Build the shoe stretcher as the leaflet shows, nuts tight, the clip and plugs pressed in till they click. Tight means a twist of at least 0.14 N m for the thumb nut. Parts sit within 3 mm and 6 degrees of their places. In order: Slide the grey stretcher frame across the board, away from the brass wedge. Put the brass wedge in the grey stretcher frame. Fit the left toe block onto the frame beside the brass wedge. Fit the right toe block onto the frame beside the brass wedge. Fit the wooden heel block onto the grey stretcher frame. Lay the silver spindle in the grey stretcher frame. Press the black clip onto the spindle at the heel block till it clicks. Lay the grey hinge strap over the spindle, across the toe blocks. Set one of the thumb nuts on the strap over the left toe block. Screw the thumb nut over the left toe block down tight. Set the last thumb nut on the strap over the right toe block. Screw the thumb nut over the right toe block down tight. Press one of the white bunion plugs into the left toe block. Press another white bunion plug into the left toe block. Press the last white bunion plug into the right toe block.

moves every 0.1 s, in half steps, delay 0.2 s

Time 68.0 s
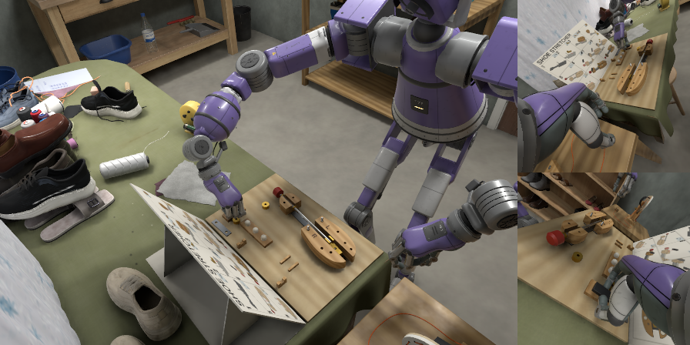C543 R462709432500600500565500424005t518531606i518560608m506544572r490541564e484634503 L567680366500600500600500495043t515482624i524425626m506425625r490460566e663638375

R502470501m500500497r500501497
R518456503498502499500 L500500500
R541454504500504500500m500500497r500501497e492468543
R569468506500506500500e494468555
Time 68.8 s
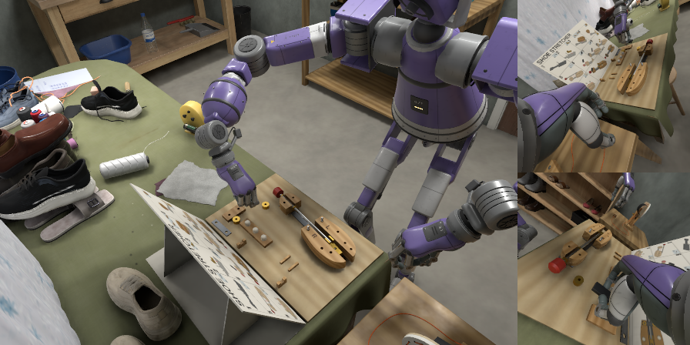C543 R475699433499600500562501421005t519532607i518561609m507544565r490542557e483627515 L566680366500600501600500495043t515482624i524425626m506425625r490460566e663638375

R600498508499508498500
R579504506
R555512506500502500500
R529510502500502500500
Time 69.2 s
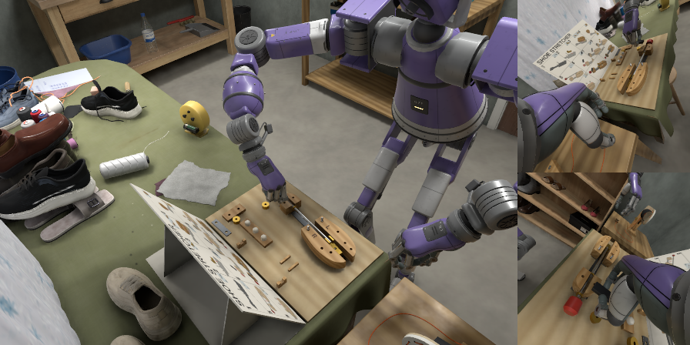C543 R498699435500600500557500418005t519532607i518561609m507545563r490543556e483625523 L567680366500600500600500495043t515482624i524425626m506425625r490460566e663638375

hold
hold
hold
R498502499502496499500
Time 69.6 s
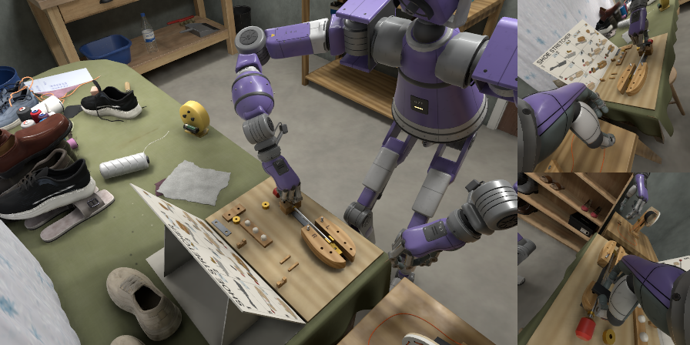C543 R503700436499600500556500417005t519532607i518561609m507545563r490543556e484625523 L567680366500600500600500495043t515482624i524425626m506425625r490460566e663638375

R498502499504490501500
R498502499506488502500
R498502499505488504500
R500508500
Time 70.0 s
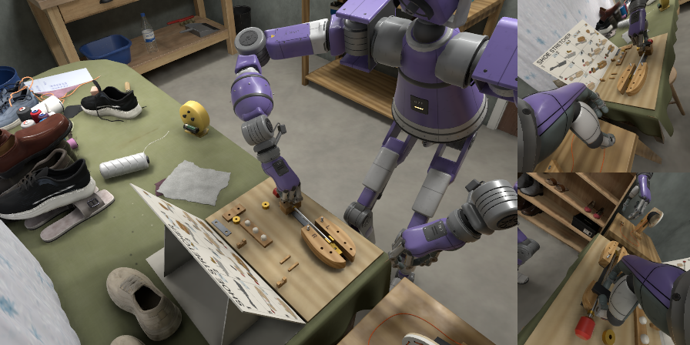C543 R503700436499600501560501420005t519532607i518561609m507545563r490543556e483625522 L567680366500600500600500495043t515482624i524425626m506425625r490460566e663638375

R500516500502498501500
R500520500
R500520500
R500522500
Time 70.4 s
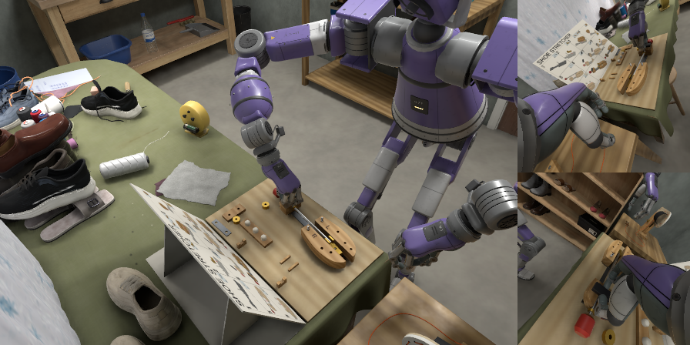C543 R502703436498600504563504422005t519532607i518561609m507545563r490543556e483626519 L567680366500600500600500495043t515482624i524425626m506425625r490460566e663638375

R499528502
R499528502
R499524502t502525484i506475483
R499510502
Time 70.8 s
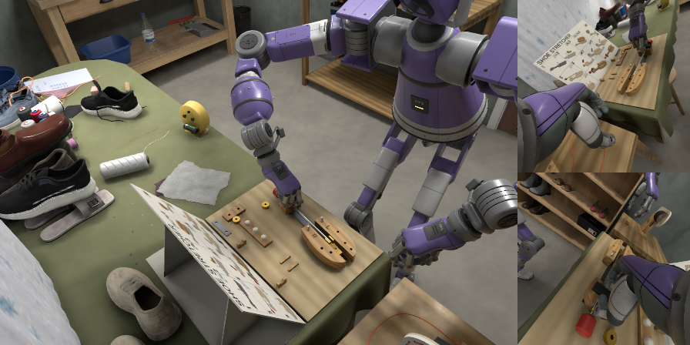C543 R502703436498600503563503422006t519532606i518561607m507545563r490543556e483627519 L567680366500600500600500495043t515482624i524425626m506425625r490460566e663638375

R499500502
R499498502
R500498500
hold
hold
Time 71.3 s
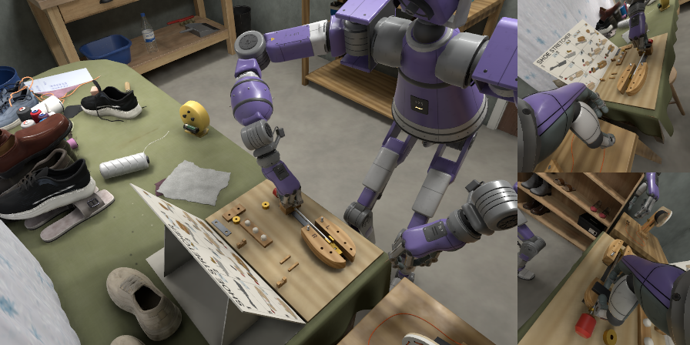C543 R502703436498600504563504422005t519532607i518560608m507545563r490543556e483627519 L567680366500600500600500495043t515482624i524425626m506425625r490460566e663638375

R500498500t501520488i504481488
R500496500t500507497i501493497
Rt500499500i500501500
Rt500498500
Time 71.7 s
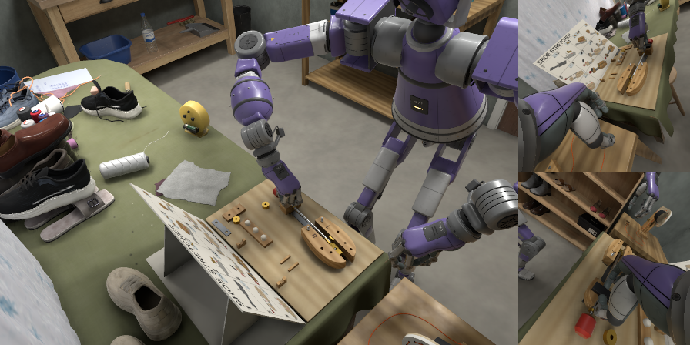C543 R502703436498600504563504422005t519532607i518560608m507545563r490543556e483627519 L567680366500600500600500495043t515482624i524425626m506425625r490460566e663638375

Rt500498500i500502500
R500496500t500497500i500502499
R500480500t499494500i499506499m500500502r500499502
R494464498t499498499i499503499m500499505r500498505e498480508
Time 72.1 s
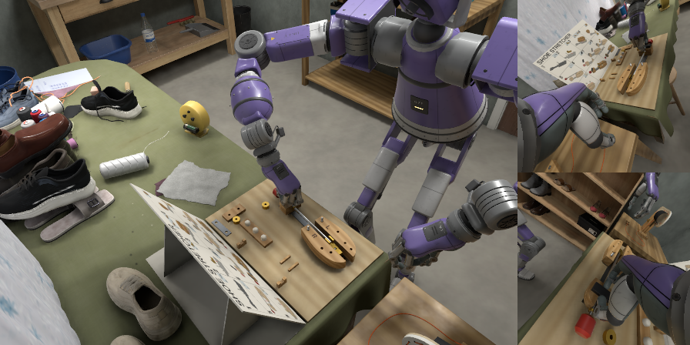C543 R502703436498600504563504422009t519530607i518562609m507545563r490543556e483627519 L567680366500600500600500495043t515482624i524425626m506425625r490460566e663638375

R465462490497498503500t498495499i499506500m500500506r500499505e498480501
R435470481494498507500t498491501i499510500m500500506r500499506e497486495
R410486472490498507500t497486505i498514504m500500506r500499505
R397498468490496507500t497485512i498517512r500499504
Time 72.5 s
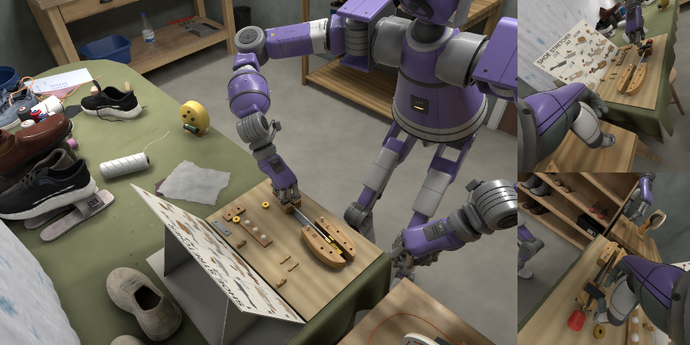C543 R498696435497600502563504423017t518524607i517568608m507544568r490541561e483624520 L567680366500600500600500495043t515482624i524425626m506425625r490460566e663638375

R395506467490496507500t499485515i499514516
R393508467489496509500t502487512i500512512m500500501r500500501
R397508468489498509500t501494505
R398508470489498509500t500498501e501514446
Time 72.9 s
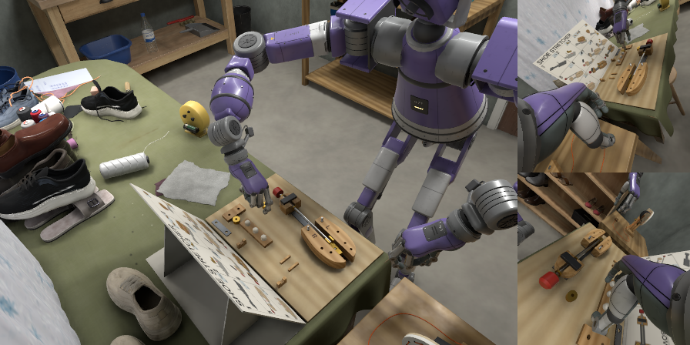C543 R477695428492600494565501424047t515505621i515590623m507544573r490540565e482626515 L566680366500600500600500495043t515482624i524425626m506425625r490460566e663638375

R410512474491498508500t500499500
R427514479491498508500t499498500
R462512489
hold
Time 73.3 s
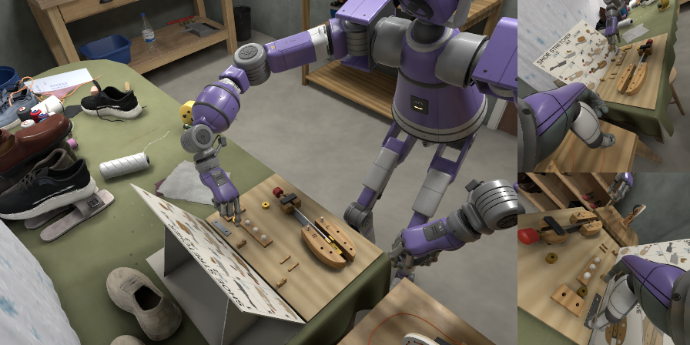C543 R457697422487598487566499425053t516501624i515593626m507544574r490540565e483629504 L566680366500600500600500495043t515482624i524425626m506425625r490460566e663638375

R498500499
hold
hold
R500512500
R500524500499500502500r500500501
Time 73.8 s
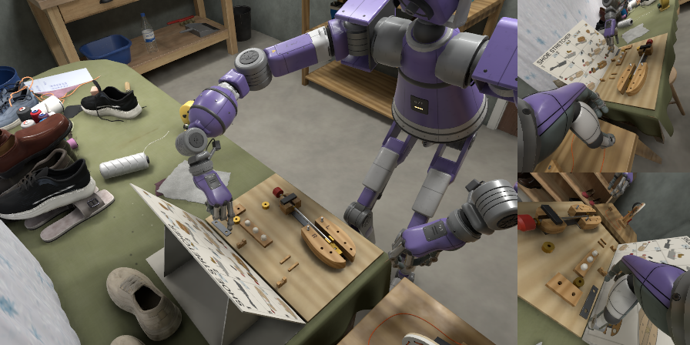C543 R454698420486598486566499425054t515500624i515593626m507544574r490540565e483631500 L567680366500600500600500495043t515482624i524425626m506425625r490460566e663638375

R501532498
R501532498
R500528500
R502524501t500504500i500498500
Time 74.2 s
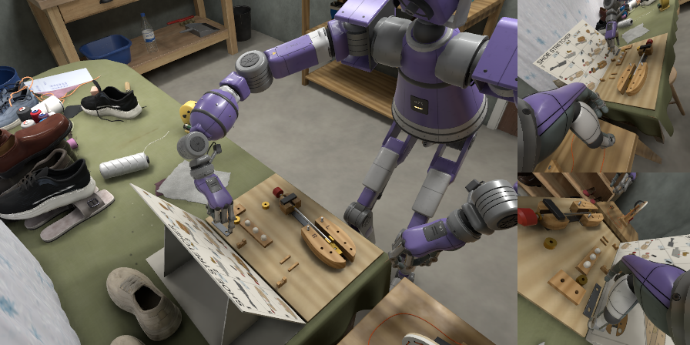C543 R454703420485598485566499425054t515500624i515593626m507544574r490540566e484634498 L567680366500600500600500495043t515482624i524425626m506425625r490460566e663638375

R500514500t500506497i500496499
Rt500506495i500496498
Rt500506495i500495495
Rt500503502i500495501r500500499
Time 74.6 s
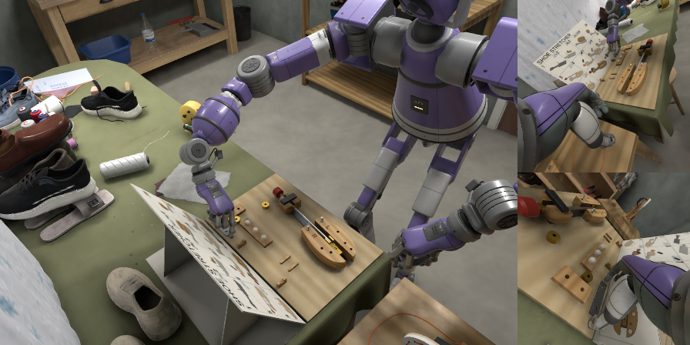C543 R454707420485598485566499425051t515501623i515592625m507544574r490540566e485636498 L567680366500600500600500495043t515482624i524425626m506425625r490460566e663638375

Rt500508500i500491499m500500498r500500498
Rt501500499i500501498m500500501r501500500
Rt502498497i500503496r500500501
Rt500499499i500502500m500500501r500500501
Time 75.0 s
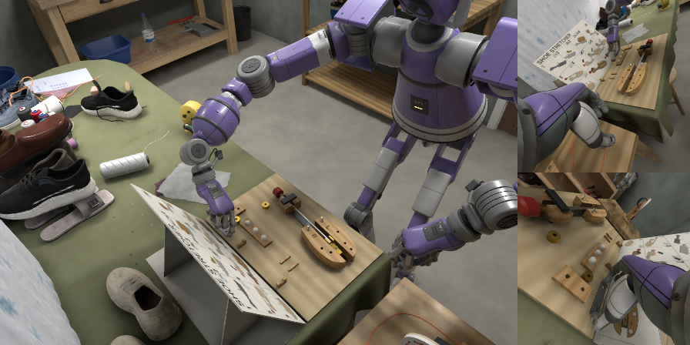C543 R454707420485598485566499425042t515508622i515586624m507544573r490540565e485636497 L567680366500600500600500495043t515482624i524425626m506425625r490460566e663638375

Rt499499499i500500498
R499500502500502500500
R495500509500518500500t498500499
R489500518500538500500t500500499
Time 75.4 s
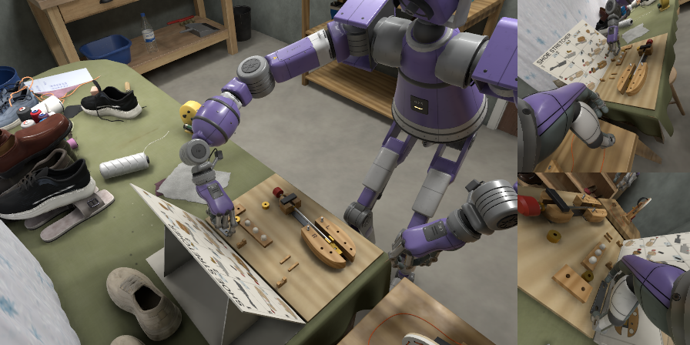C543 R454707420485598485566499425042t515508619i515586620m507544574r490540566e485636497 L567680366500600500600500495043t515482624i524425626m506425625r490460566e663638375

R485498523501548498500e491478554
R487500523501550496500
R489500522502552494500
R492500521503554490500
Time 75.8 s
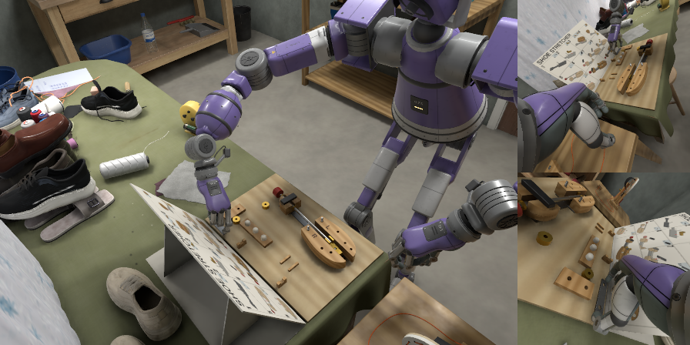C543 R452707424482598490545499411043t515508618i515587619m507544574r490540566e484634505 L567680366500600500600500495043t515482624i524425626m506425625r490460566e663638375

R494498521501552490500
R496498520501552490500
R498500520500552487500e496464515
R501500519500552487500
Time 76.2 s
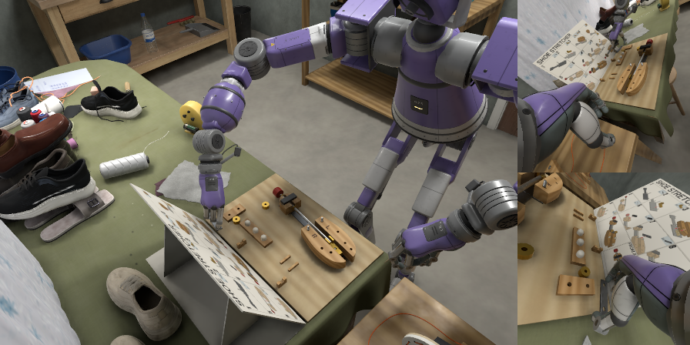C543 R450707429486599498509499400043t515508618i515587619m507544574r490540566e483629512 L567680366500600500600500495043t515482624i524425626m506425625r490460566e663638375

R504500522500550487500
R508502521498550487500
R514502523496552491500i500499501e504504530
R519502522497554495500e508520538
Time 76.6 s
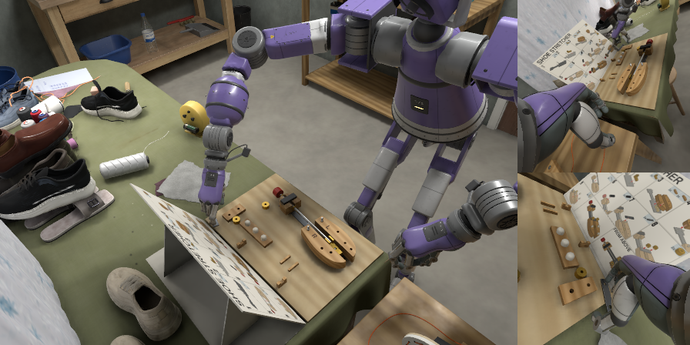C543 R451707433494600501473499404043t515508618i515587619m507544574r490540566e482622515 L567680366500600500600500495043t515482624i524425626m506425625r490460566e663638375

R520500523499556498500
R520502523499554498500
R525502522499544498500i500498500
R531502524499534498500
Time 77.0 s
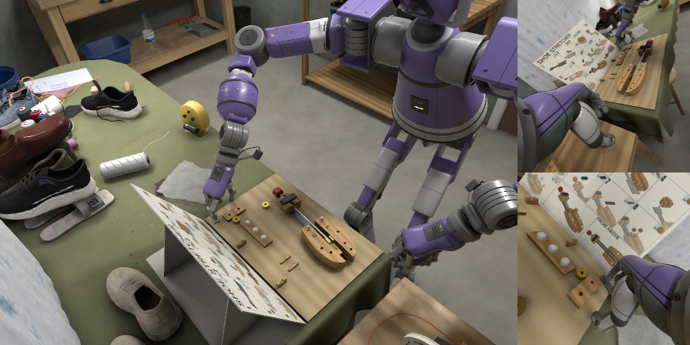C543 R455707438498600500439499420043t515508618i515587620m507544574r490540566e483624522 L567680366500600500600500495043t515482624i524425626m506425625r490460566e663638375

R534502525501528498500
R534502525500526500500
R535500523500520500500
R538500521500516500500
